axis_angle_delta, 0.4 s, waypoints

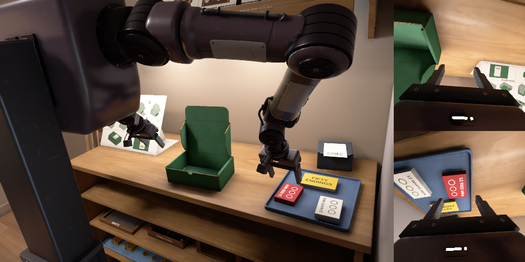R 416 -395 888, 41 -7 -91, 15 99 0, 78. L 427 136 938, 57 2 -82, -3 100 1, 70. Base. Camera -371 -579 1368, 79 50 -35, 49 -86 -12

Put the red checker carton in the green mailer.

right position: 1.2 -1.3 -6.2; rotation: -0.02 -0.25 0.97 0.5
left position: 0.0 0.0 0.0; rotation: -0.91 -0.41 0.13 0.1
base: 0.0 0.0 0.0
